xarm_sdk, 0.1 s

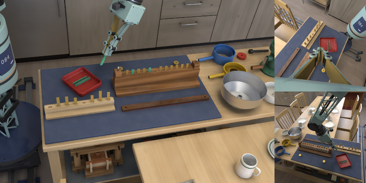R 647 40 216, -28 -37 -89, -80 61 0, 1. Base. Camera 1019 -1042 1081, -14 70 -69, 96 27 8
arm.set_servo_cartesian([647.0, 39.9, 215.6, -179.7, -27.5, -127.4])
arm.set_gripper_position(7)
base.move(0.0, 0.0, 0.0)

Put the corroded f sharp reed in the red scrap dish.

arm.set_servo_cartesian([608.6, 25.9, 186.4, -179.9, -31.9, -124.7])
arm.set_gripper_position(0)
